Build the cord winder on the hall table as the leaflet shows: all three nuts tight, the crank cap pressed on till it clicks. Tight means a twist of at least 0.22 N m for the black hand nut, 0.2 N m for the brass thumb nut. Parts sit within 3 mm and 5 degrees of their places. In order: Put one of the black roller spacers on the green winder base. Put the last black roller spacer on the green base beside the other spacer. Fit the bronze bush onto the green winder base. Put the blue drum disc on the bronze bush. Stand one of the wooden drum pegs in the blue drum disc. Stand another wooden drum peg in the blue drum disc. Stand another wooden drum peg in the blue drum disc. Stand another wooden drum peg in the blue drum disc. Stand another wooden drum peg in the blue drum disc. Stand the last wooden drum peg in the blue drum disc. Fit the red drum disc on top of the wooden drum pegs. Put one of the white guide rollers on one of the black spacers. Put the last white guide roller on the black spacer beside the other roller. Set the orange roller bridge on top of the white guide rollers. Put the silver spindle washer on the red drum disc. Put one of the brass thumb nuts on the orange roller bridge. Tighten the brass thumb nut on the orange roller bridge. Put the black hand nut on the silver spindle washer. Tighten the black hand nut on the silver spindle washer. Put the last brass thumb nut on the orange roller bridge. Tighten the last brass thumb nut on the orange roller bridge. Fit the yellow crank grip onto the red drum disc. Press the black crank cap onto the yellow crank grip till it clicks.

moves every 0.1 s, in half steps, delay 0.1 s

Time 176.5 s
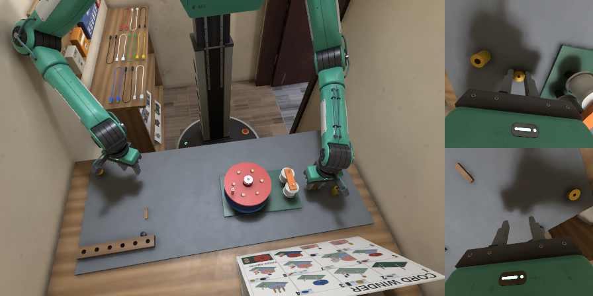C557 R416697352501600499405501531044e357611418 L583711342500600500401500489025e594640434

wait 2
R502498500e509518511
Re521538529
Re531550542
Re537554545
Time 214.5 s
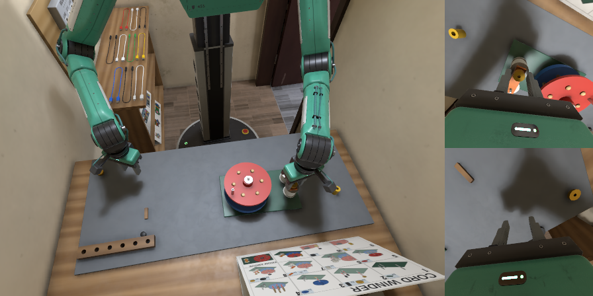C557 R416697351501600499405501531044e371630434 L558689334500600500416500446035e577641425

L500498502498388498500
L502498502500386500500
L502498502500386500500
L502498502500392498500
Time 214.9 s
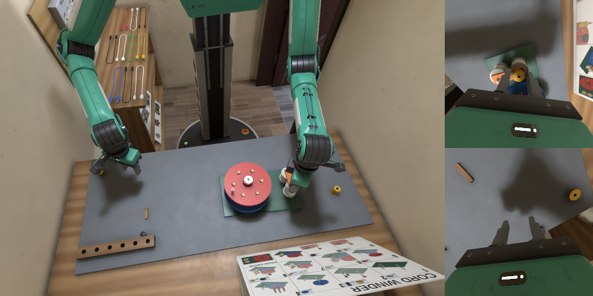C557 R416697351501600499405501531044e371630434 L558689334500600500483500401035e565644427

L500500502500414498500
L500498502498444500477
L502498502498488500500
L502498502500532500500e527500497
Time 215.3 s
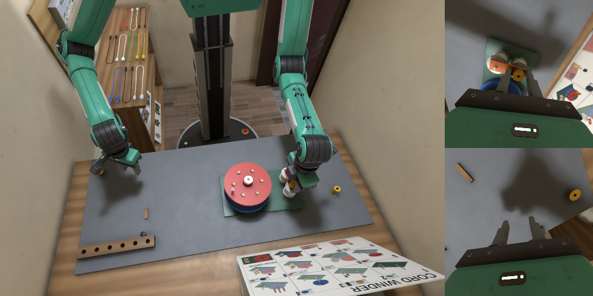C557 R416697351501600499405501531044e371630434 L558689334500600500525500403025e557644427

L502498502500574500500
L502498502500602500500
L502498502500614500500
L502498502500616500500
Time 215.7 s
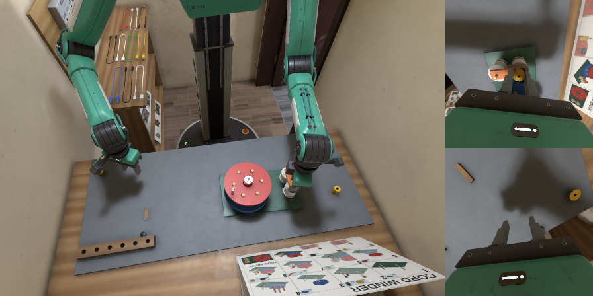C557 R416697351501600499405501531044e371630434 L558689334500600500462500408024e568644427

L502498500500616500500
L502498500500616500500
L502498500500614500500e562476484
L502498500500616500500
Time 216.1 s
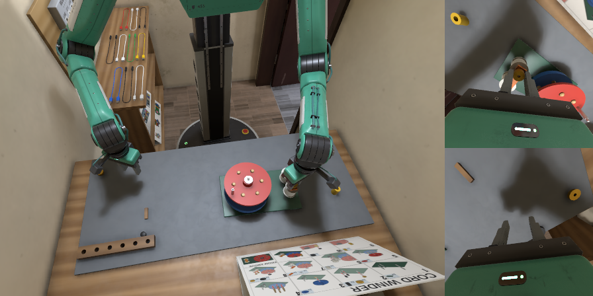C557 R416697352501600499405501531044e371630434 L558689334500600500406500467024e581640424

L502498500500614500500
L502498502500612500500
L502498502500486500500
hold
